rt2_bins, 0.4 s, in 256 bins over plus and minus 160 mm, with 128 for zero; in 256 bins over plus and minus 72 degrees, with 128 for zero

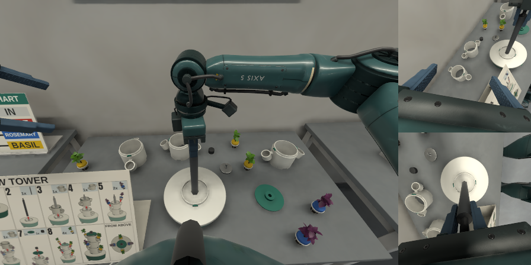R 405 -1 311, 0 0 -100, -100 -9 0, 24. L 425 322 444, 57 -48 -67, -82 -38 -42, 110. Base. Camera 113 -4 622, 75 -4 -66, -5 -100 0

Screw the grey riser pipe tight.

0 128 128 128 128 128 130 168 128 128 128 128 128 128 0 128 128 128
